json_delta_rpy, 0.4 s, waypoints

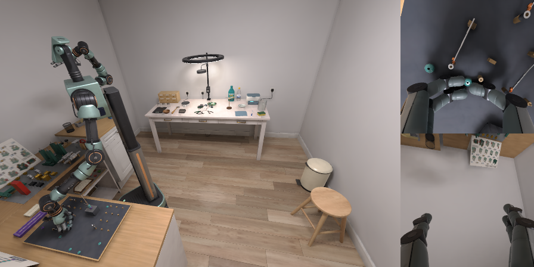R 102 -431 1647, 79 -46 -39, 52 85 5, 126, tips 0 -75 146, 12 74 147, -12 74 147. L 438 389 831, 0 0 -100, -42 -91 0, 4, tips 0 12 129, 12 -12 130, -12 -7 129. Base. Camera 83 1347 1785, -50 -68 -54, -78 62 -7

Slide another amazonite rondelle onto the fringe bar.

{"right": {"position": {"x": 0.6, "y": 0.3, "z": 0.0}}, "left": {"position": {"x": -12.6, "y": 0.4, "z": 46.1}, "rotation": {"roll": 0.0, "pitch": 0.1, "yaw": 1.8}, "grip": 0.00, "thumb": {"thumb_x": 0.0, "thumb_y": -2.2, "thumb_z": -0.9}, "index": {"index_x": 0.0, "index_y": 4.0, "index_z": -0.9}, "middle": {"middle_x": 0.0, "middle_y": 1.0, "middle_z": 0.0}}, "base": {"forward": -0.2, "left": 0.0, "turn_left": 0.0}}
